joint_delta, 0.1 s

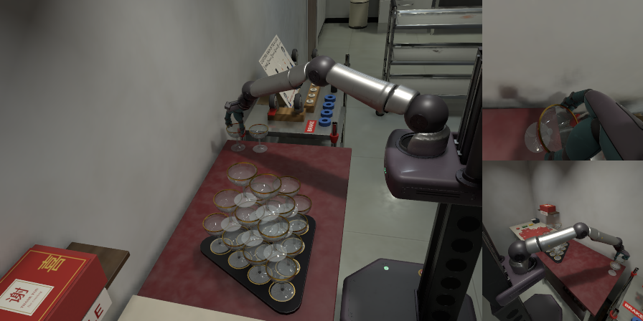R joints 25 79 -1 35 -10 30 18, 762 -339 104, 0 0 -100, 81 -58 0, 76, tips 15 2 124, 24 94 125, 6 93 125, -10 40 64, -21 40 58. Torso joints 710. Base. Camera 242 1113 960, 28 -78 -56, -96 -27 -9

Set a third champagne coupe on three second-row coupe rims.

R500501500499500502499484t501522499i499488500m500488499r500500497l501500498
